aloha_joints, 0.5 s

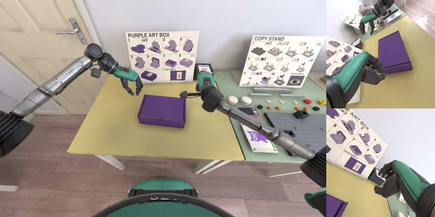R joints 39 47 -53 112 -18 -60 77, 603 -182 896, 62 -7 -78, 78 -8 62, 36, tips 15 21 124, 21 72 125, 4 73 125, -13 73 122, -27 75 109. L joints 63 41 -51 83 -85 78 131, 535 142 894, -8 -5 -100, -18 98 -3, 7, tips 15 -36 124, 21 -58 125, 4 -58 125, -13 -59 121, -28 -61 109. Torso joints 239. Base. Head 0 45. Camera 136 0 1283, 61 0 -79, 0 -100 0
[1.097, 0.722, -0.886, 1.444, -1.482, 1.354, 2.288, 0.08, 0.015, -0.036, 0.124, 0.021, -0.058, 0.125, 0.004, -0.058, 0.125, -0.013, -0.059, 0.121, -0.028, -0.061, 0.109, 0.681, 0.816, -0.917, 1.962, -0.319, -1.044, 1.337, 0.37, 0.015, 0.021, 0.124, 0.021, 0.072, 0.125, 0.004, 0.073, 0.125, -0.013, 0.073, 0.122, -0.027, 0.075, 0.109, 0.239, 0.000, 0.000, 0.000, 0.001, 0.785]

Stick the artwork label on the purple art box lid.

[1.099, 0.723, -0.885, 1.445, -1.481, 1.356, 2.289, 0.08, 0.015, -0.035, 0.124, 0.021, -0.058, 0.125, 0.004, -0.059, 0.125, -0.013, -0.059, 0.121, -0.028, -0.061, 0.109, 0.626, 0.719, -0.841, 1.444, -1.110, -0.647, 1.989, 0.38, 0.015, 0.021, 0.124, 0.021, 0.072, 0.125, 0.004, 0.073, 0.125, -0.013, 0.073, 0.122, -0.027, 0.075, 0.109, 0.239, 0.000, 0.000, 0.000, 0.002, 0.785]
